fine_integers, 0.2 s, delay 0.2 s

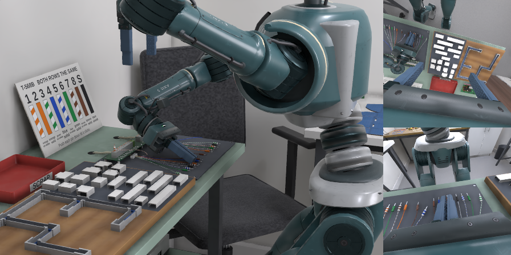R 321 -26 821, -87 12 -48, 5 99 14, 3. L 353 200 1126, 0 0 -100, 0 100 0, 110. Base. Camera -212 1418 1376, 33 -90 -29, -94 -35 1
32120,-2575,82077,291,-20817,-1808,342,35329,19981,112585,25,-31414,6,11000,0,0,0

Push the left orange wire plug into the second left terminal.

33288,-2518,83617,1012,-22438,-1164,9,35378,19985,112569,25,-31412,7,11000,-15,-6,-1
